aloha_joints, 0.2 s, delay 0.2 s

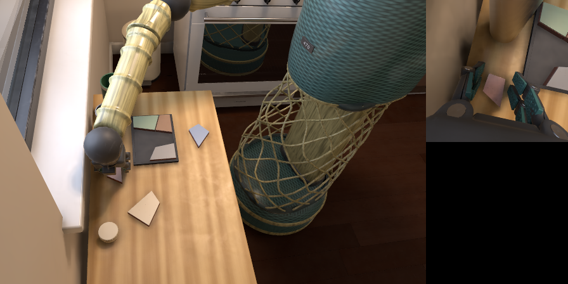R joints 89 2 74 56 92 97 162, 877 56 32, -12 -36 -92, -94 34 -1, 59. Torso joints 675. Camera 976 651 925, -36 -49 -79, -88 45 12
[1.558, 0.041, 1.285, 0.971, 1.600, 1.699, 2.836, 0.53, 0.675]

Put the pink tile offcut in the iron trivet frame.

[1.557, 0.040, 1.285, 0.970, 1.600, 1.699, 2.836, 0.27, 0.675]
